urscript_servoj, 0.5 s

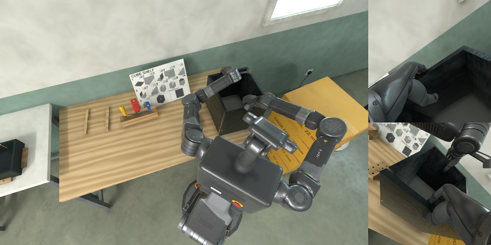R joints 102 10 -108 90 81 -43 35, 475 107 1025, -1 -2 -100, 61 79 -2, 9, tips 16 24 125, 21 48 123, 5 47 122, -11 47 119, -27 53 108. L joints 63 32 -50 75 16 -81 72, 672 309 1023, 25 2 -97, -73 -66 -21, 49, tips 15 -16 124, 21 -81 125, 4 -79 125, -13 -78 121, -27 -79 109. Torso joints 359. Base. Camera -311 57 2033, 43 28 -86, 52 -85 -2
servoj([1.7865, 0.1754, -1.8893, 1.5672, 1.4187, -0.7488, 0.6178]) # right
rq_move(232) # right
set_thumb([0.016, 0.024, 0.125]) # right
set_index([0.021, 0.048, 0.123]) # right
set_middle([0.005, 0.047, 0.122]) # right
set_ring([-0.011, 0.047, 0.119]) # right
set_little([-0.027, 0.053, 0.108]) # right
servoj([1.0994, 0.5525, -0.8791, 1.3082, 0.2853, -1.4176, 1.2637]) # left
rq_move(125) # left
set_thumb([0.015, -0.016, 0.124]) # left
set_index([0.021, -0.081, 0.125]) # left
set_middle([0.004, -0.079, 0.125]) # left
set_ring([-0.013, -0.078, 0.121]) # left
set_little([-0.027, -0.079, 0.109]) # left
set_torso([0.359])
set_base([0.000, 0.000, 0.0000])

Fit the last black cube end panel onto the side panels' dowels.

servoj([1.7914, 0.2002, -1.8907, 1.6071, 1.3834, -0.7354, 0.6510]) # right
rq_move(255) # right
set_thumb([0.022, 0.079, 0.096]) # right
set_index([0.019, 0.029, 0.112]) # right
set_middle([0.005, 0.041, 0.118]) # right
set_ring([-0.011, 0.046, 0.119]) # right
servoj([1.1070, 0.5402, -0.8794, 1.2768, 0.2860, -1.3896, 1.2544]) # left
rq_move(177) # left
set_thumb([0.015, -0.016, 0.125]) # left
set_index([0.020, -0.054, 0.120]) # left
set_middle([0.004, -0.065, 0.122]) # left
set_ring([-0.012, -0.075, 0.121]) # left
set_little([-0.027, -0.076, 0.110]) # left
set_base([0.000, 0.000, 0.0002])
